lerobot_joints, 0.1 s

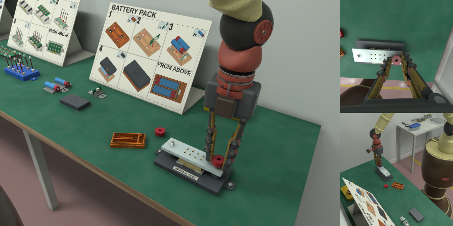R joints 79 23 34 87 0 36 144, 138 -562 73, 0 1 -100, -68 -73 -1, 28. Torso joints 260. Base. Camera -232 -329 452, 80 -25 -55, -27 -96 4
{"j1.pos": 79.2, "j2.pos": 22.6, "j3.pos": 34.4, "j4.pos": 87.4, "j5.pos": 0.2, "j6.pos": 35.9, "j7.pos": 143.5, "grip.pos": 21, "t1.pos": 259.8, "forward.pos": 0.0, "left.pos": 0.0, "turn_left.pos": 0.0}

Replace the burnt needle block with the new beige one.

{"j1.pos": 79.1, "j2.pos": 22.3, "j3.pos": 34.6, "j4.pos": 87.6, "j5.pos": -0.2, "j6.pos": 35.4, "j7.pos": 166.0, "grip.pos": 29, "t1.pos": 259.8, "forward.pos": 0.0, "left.pos": 0.0, "turn_left.pos": 0.0}
